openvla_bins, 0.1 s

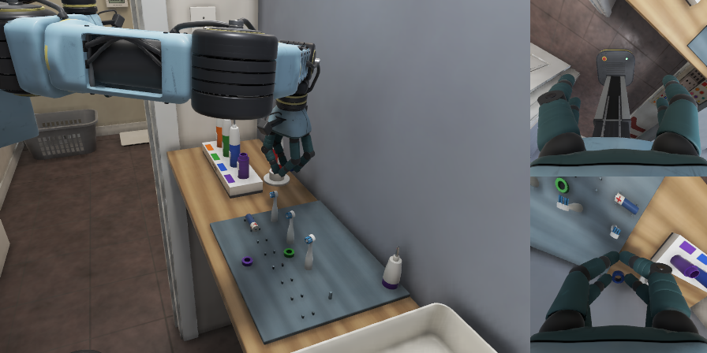R 42 -22 808, -5 86 51, -78 -35 51, 0, tips 19 -6 131, 19 8 131, -19 16 131, -19 -18 131. L -352 -194 791, -2 88 48, 83 28 -48, 112, tips 19 66 131, 19 -66 131, -19 -66 131, -19 66 131. Base. Camera 494, 2 -88 -48

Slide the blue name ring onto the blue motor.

118 115 137 128 117 121 0 128 128 128 128 128 128 128 128 128 128 128 128 128 128 128 128 128 128 255 128 128 128 128 128 128 128 128 128 128 128 128 128 128 128
